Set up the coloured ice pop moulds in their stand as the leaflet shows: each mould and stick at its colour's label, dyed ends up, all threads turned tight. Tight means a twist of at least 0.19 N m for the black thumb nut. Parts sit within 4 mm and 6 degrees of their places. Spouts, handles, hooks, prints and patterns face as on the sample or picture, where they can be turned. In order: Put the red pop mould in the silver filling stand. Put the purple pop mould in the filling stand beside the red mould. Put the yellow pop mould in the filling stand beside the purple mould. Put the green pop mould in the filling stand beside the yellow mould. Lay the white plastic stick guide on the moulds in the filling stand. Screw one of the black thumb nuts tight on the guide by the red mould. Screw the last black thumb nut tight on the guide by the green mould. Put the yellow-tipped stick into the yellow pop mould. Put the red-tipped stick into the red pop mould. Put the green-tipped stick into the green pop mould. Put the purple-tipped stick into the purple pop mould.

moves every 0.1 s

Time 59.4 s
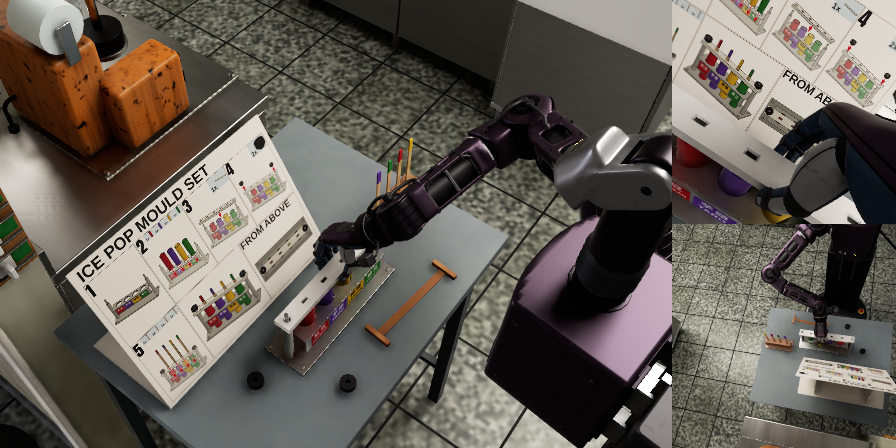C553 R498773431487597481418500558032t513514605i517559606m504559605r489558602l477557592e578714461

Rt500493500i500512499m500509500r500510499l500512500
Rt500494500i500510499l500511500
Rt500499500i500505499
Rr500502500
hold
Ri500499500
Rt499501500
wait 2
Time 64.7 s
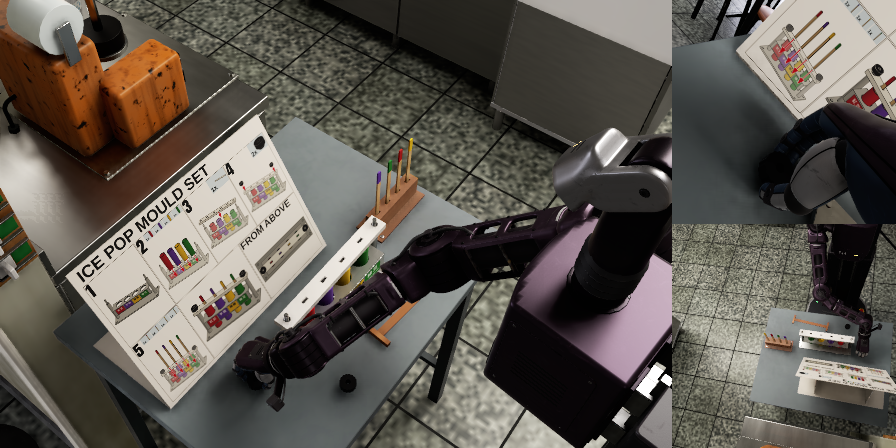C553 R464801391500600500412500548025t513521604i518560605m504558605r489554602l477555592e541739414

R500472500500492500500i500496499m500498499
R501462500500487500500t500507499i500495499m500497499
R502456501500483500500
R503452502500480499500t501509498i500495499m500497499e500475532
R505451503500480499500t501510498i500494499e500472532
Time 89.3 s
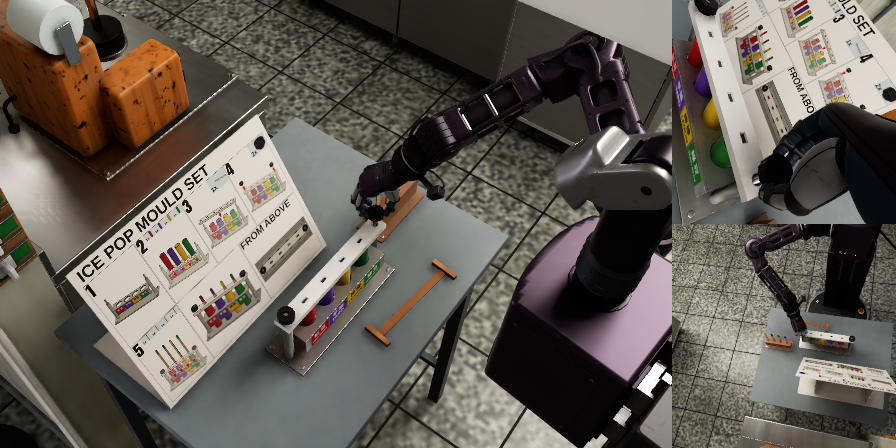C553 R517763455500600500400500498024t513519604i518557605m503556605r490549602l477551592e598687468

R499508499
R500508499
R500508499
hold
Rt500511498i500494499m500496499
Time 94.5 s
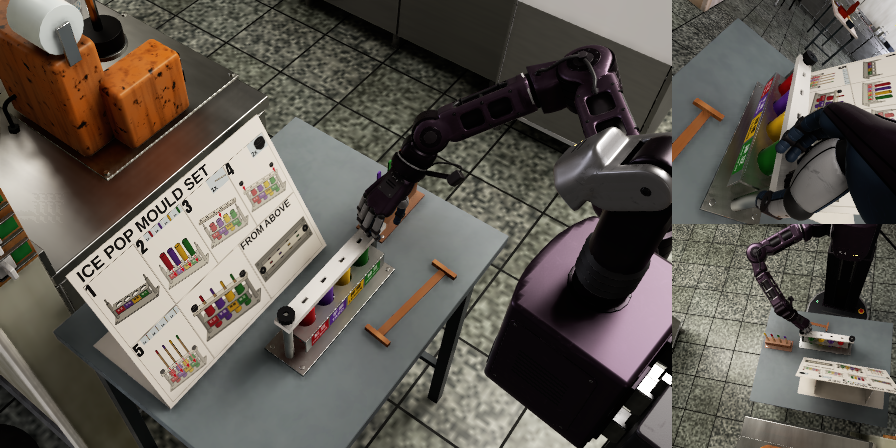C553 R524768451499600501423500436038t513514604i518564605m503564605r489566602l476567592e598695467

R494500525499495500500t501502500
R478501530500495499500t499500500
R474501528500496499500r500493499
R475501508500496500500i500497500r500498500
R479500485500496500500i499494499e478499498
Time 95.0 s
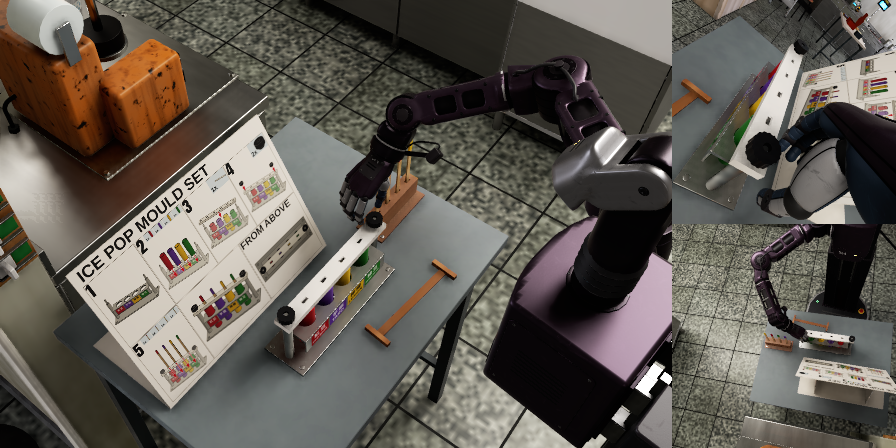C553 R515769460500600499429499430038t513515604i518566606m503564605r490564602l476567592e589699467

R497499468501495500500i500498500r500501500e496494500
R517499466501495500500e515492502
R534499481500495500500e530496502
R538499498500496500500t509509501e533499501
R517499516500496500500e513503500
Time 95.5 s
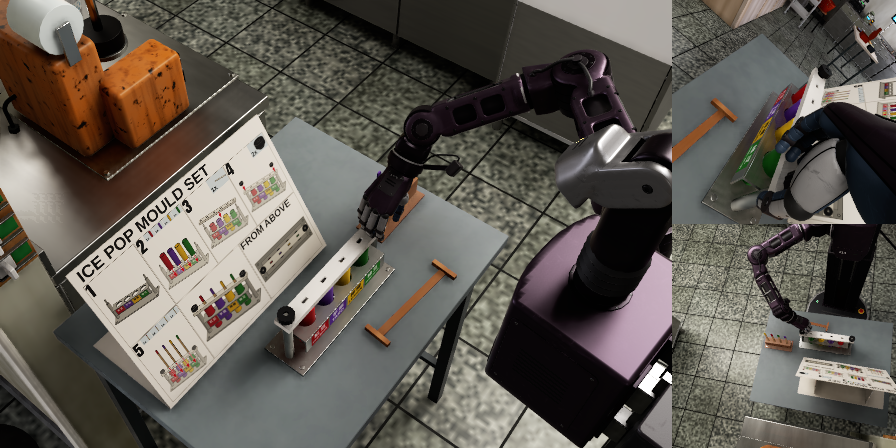C553 R524768452500600500436500424037t512514604i518564605m503564605r490566602l476567592e596697467

R492501523500496500500t501502500e487504500
R484500518500497500500e482502500
Rt499499500r499493500e492501500
hold
Rm500493499r500499500
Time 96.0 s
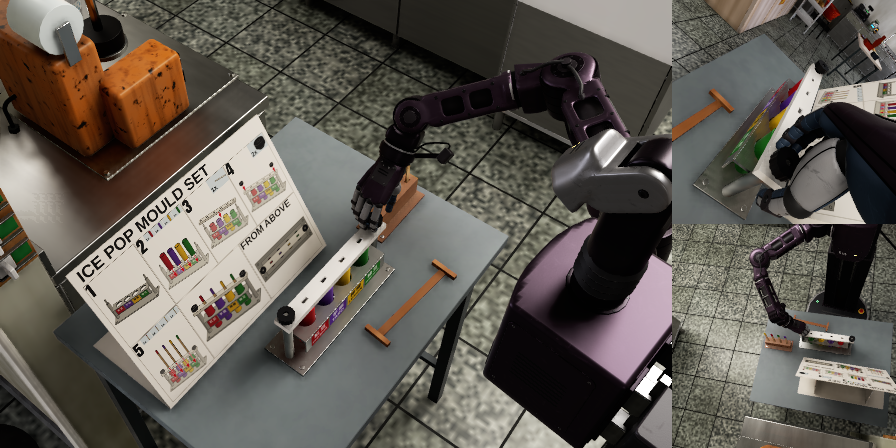C553 R520768457500600500439499421042t513514605i518567606m503571606r489564602l476567592e592698467

Ri499496499m500491498
R494501506m500489498r500501500
R484501514i499495499m500488497
R477501510i499493500m500488498
R477501493i499490500
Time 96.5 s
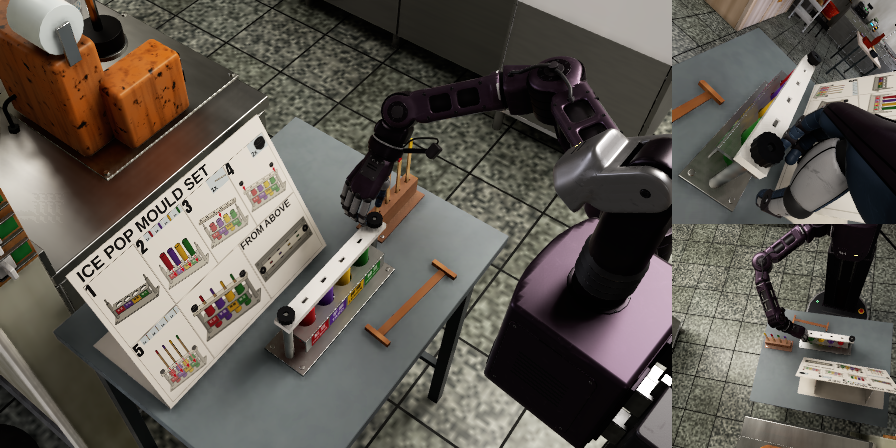C553 R514769460500600500438500421035t513514605i517564605m503559604r489565602l476567592e587700466

R489500474m500503501
R510499465i500501500m500505501e513493502
R529498476m500506501e528490504
R540499492t507506500i500503500
R527499509t507509500
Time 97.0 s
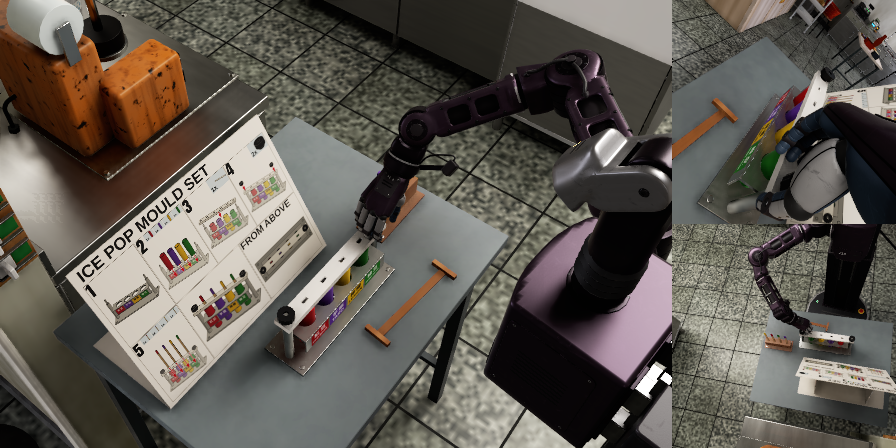C553 R524769451499600500438500421038t512513604i517563605m503564605r489565602l476567592e594697467

R501499521t502503500
R479501525
R471501526t499499500r500494499
R473501514m500493499
R476501494r500499500e479499497
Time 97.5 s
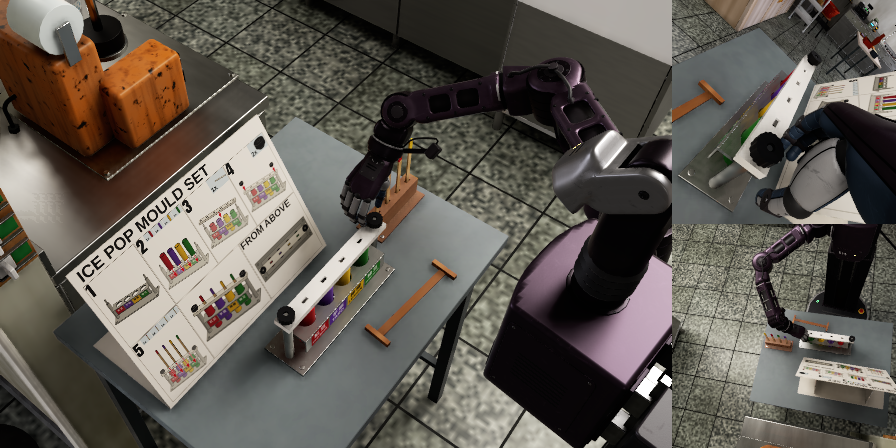C553 R514769460500600500439500421038t513514604i517566605m503564605r490564602l476567592e587700466

R490500474i500496500m500499500e491494500
R510499465i500499500
R529499475
R540499492t507505500
R531498507t515509501
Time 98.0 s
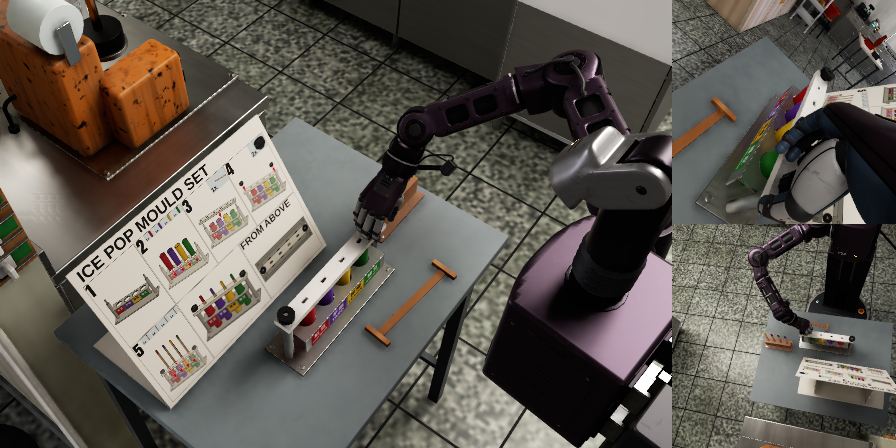C553 R523769451499600500438500421039t511513604i517564605m503564605r489564602l476567592e593697467

R503498520t505504500
R479500525t501501500
R469501526e468504498
R469501517t499499500r500494499
R473501497m499494499r500499500
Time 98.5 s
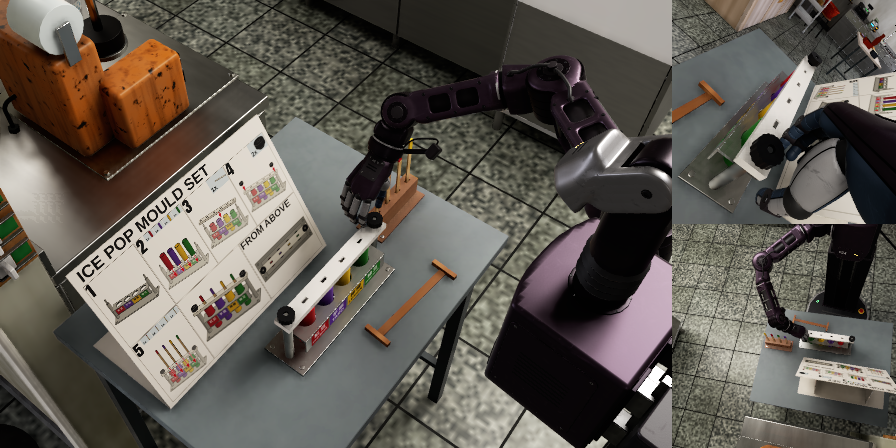C553 R514769460500600500439500421038t513515604i518565605m503565605r490564602l476567592e586699466

R490500476m500499500
R511498466
R520498478
R514499500t507505501
R506499511t514508501
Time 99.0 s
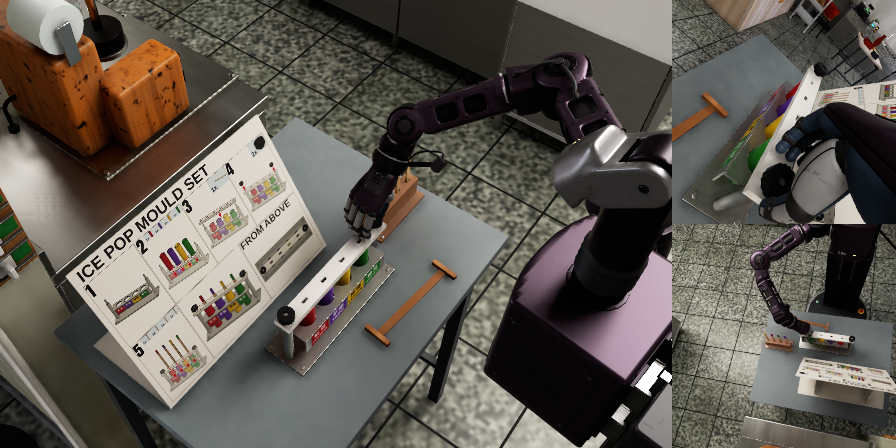C553 R517769453499600500439500421042t508510604i517564605m503564605r490564602l476567592e589698467

Rt509508500
R499500502t502502500
Rt499500500
Rt497498500
Rt498504500i500495500m500495500r500495500l500496500
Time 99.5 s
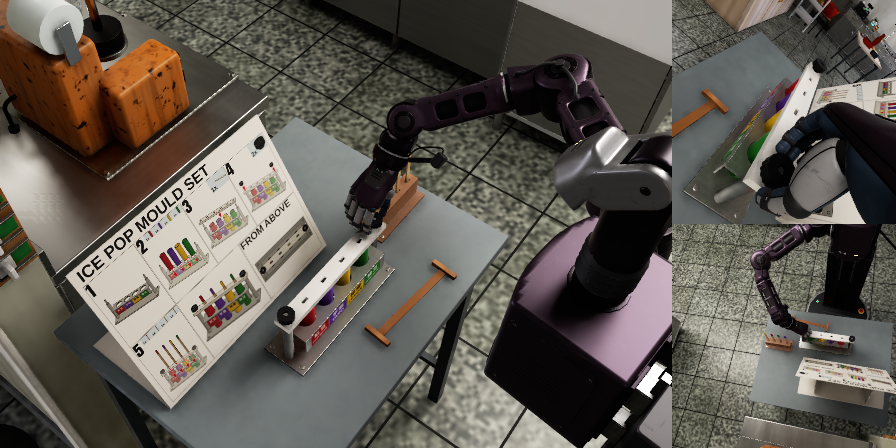C553 R517769455500600500438500421036t513515604i517564605m503564605r490564602l476567592e589699467

R500500500
Ri500495500m500495500r500495500
R500501500t500504500i500495500m500495500r500495500l500496500
R500500499500501500500t500504500i500499500m500495500r500495500l500495500
R501500499500508500500t500499500m500495500r500494500e504495501
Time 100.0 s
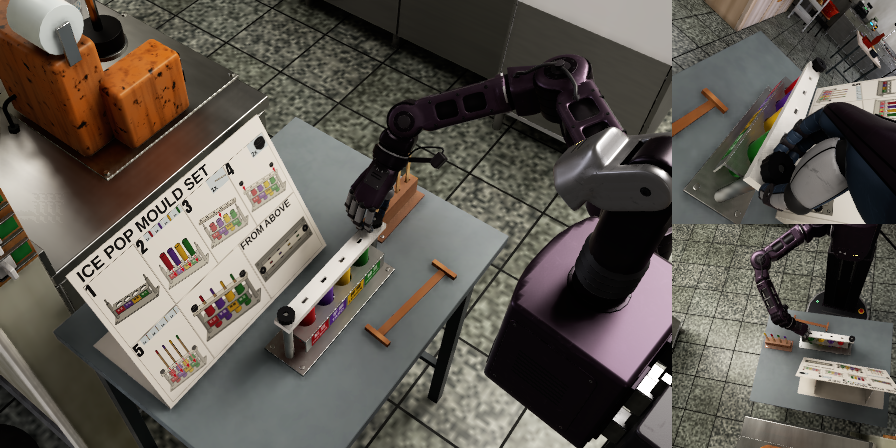C553 R517769455500600500437500422026t513519605i517559606m503557606r490556602l476560592e589699467

R501500499500516500500t500506499i500495499m500499499l501493500
R501500499500521500500t502519494i500488497m500496498
R501500499500522500500t504531488i500483495m500492496
R500499499500521500500t506532487i499482494m500490496
R500499499500521500500i498481494m500488496r500498500l500499500
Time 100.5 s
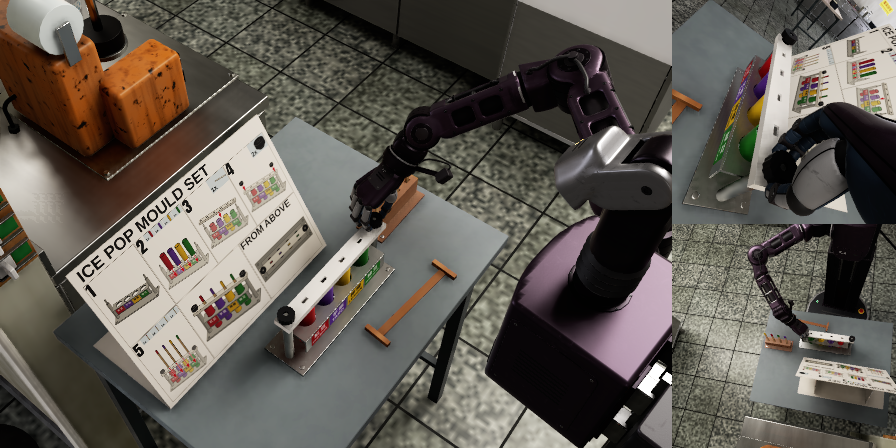C553 R518769455500600500414500448023t509523604i519558605m503558605r490553602l477554592e594695467

R499500499500521500500t509530487i498480493
R499500500501522500500m501487495e499483501
R499500500500521499500t512530487
R499500500500521499500
R499500500500521500500
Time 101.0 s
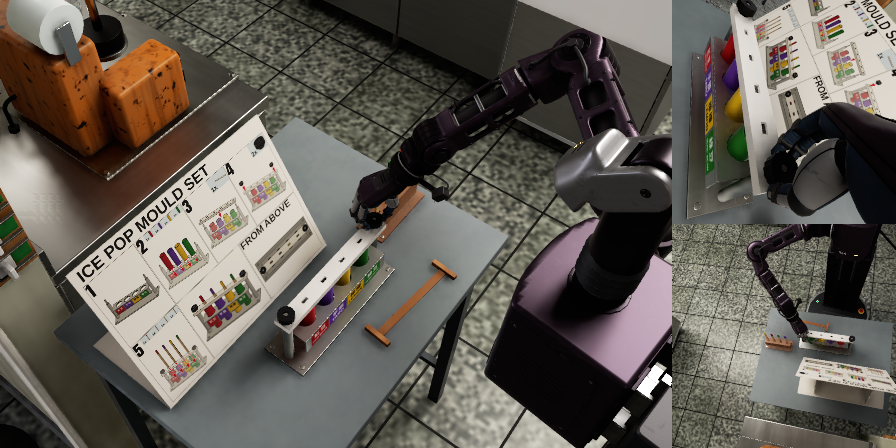C553 R518769455500600500402500479022t507523603i520556605m504558605r490551602l477553592e593687468

R500499500500521500500t514531487i497482494
R500499501500515500500e522529499
Rt517531486
hold
Rt518531486m500486495
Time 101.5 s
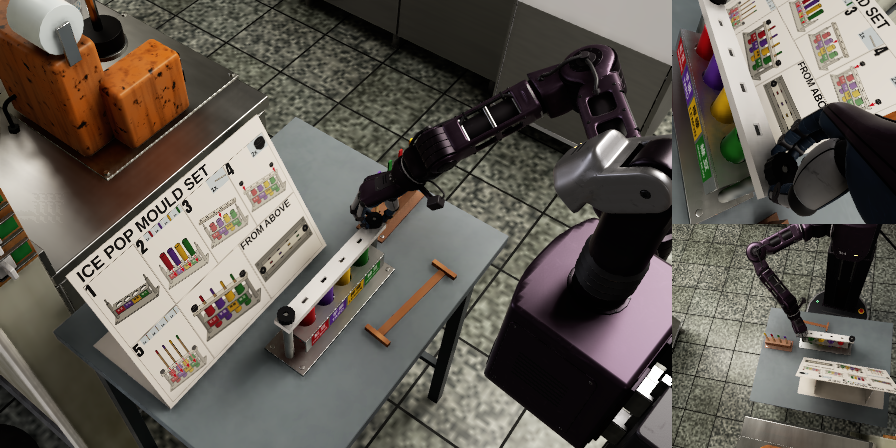C553 R518769455500600499400500497022t506523603i519556605m504559605r490551602l477553592e599695467

hold
R500500499500500500500t518531485
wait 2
Rt517531485i498481493
Rt512520493i498488496m500491497
Rt502504500i499498500m500498500
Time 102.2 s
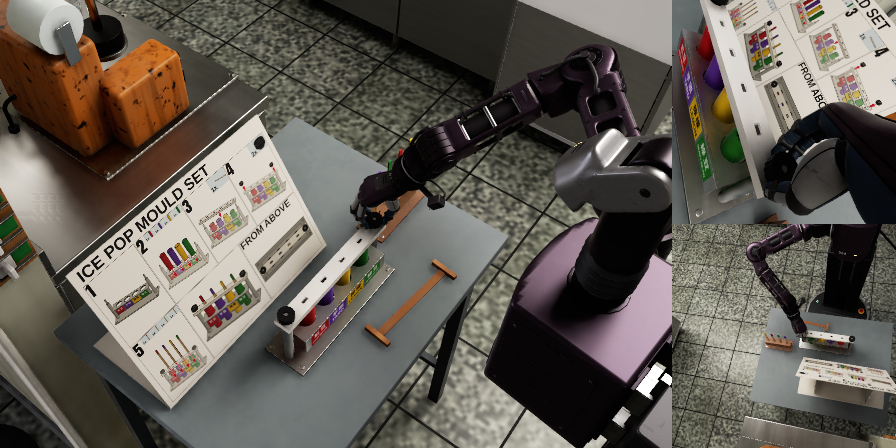C553 R518769455500600499400500496023t510523604i519557605m504559606r490551602l477553592e599694467

Rt499498500i500502500m500502500r500502500l500502500
Rt499497500i500504500m500504500r500504500l500504500
Rt501492500i500508500m500507500r500512500l500512500
Rt503491500i499508499m500507499r500512500
Rt503494500i498505499m500502499l500509500
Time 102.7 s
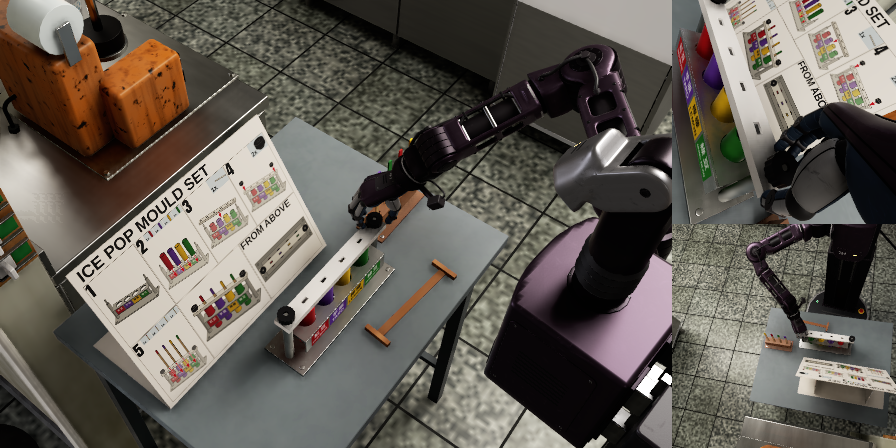C553 R518769455500600499400500497039t510514604i519565605m504567605r490562602l477564592e599695467

Ri499501500m500499500
Rt502501500
hold
Rm500499500
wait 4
R499499498501501500500
hold
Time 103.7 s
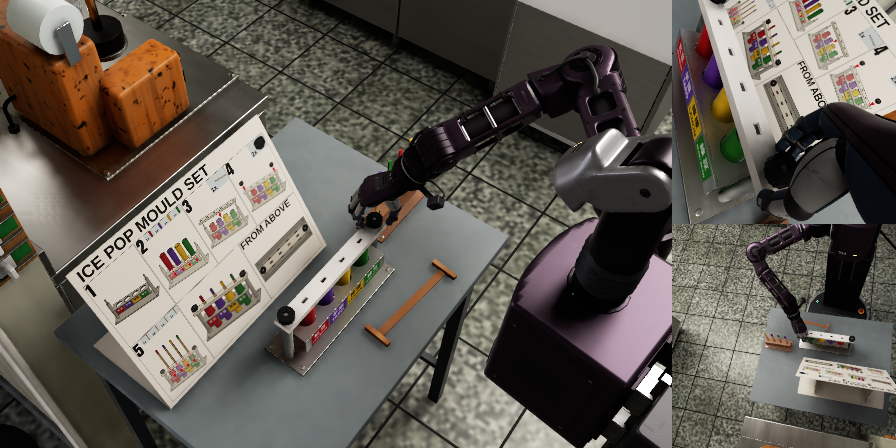C553 R518769455500600500400500497038t512514604i518565606m504565606r490564602l477566592e599695467

R500500498500501500500
hold
hold
hold
R500491500
R500482501
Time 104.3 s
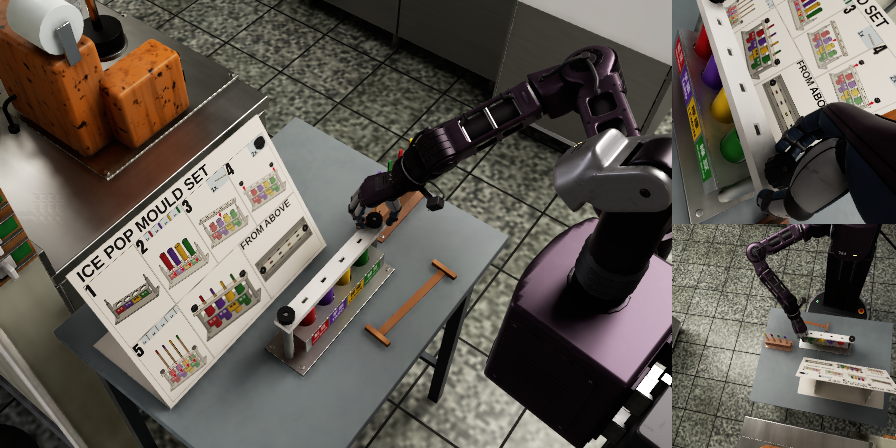C553 R518768455500600500400500498038t512514604i518565606m504565606r490564602l477566592e599695467

R500478501
R500482500
R500489499
hold
hold
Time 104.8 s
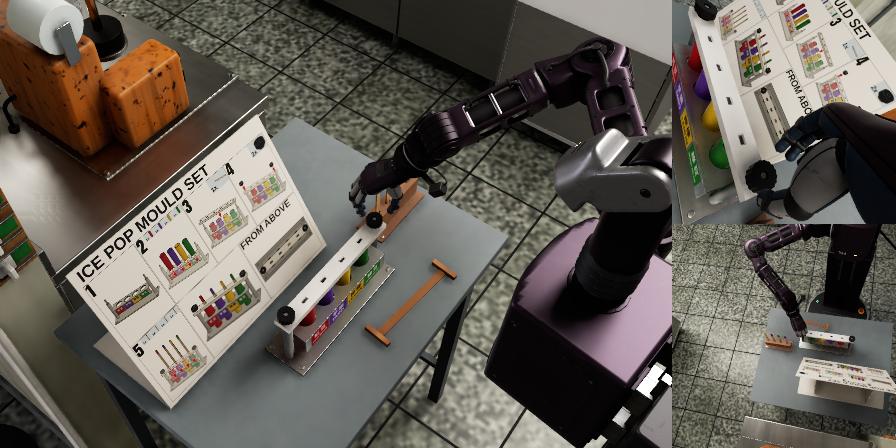C553 R518761455500600500400500498038t512514604i518565606m504565606r490564602l477566592e601691467

hold
Rt500499501i499501500m500499499
Rt500494501i498507501m500491496r500495498l500499499
Rt500485501i497516500m500479483r500483489l502487497
Rt500479500i496521499m501474466r502470471l504472486
Rt501481498i497517497m501483467r502476463l505468467
Ri498510498m501493475r502487465l504480463
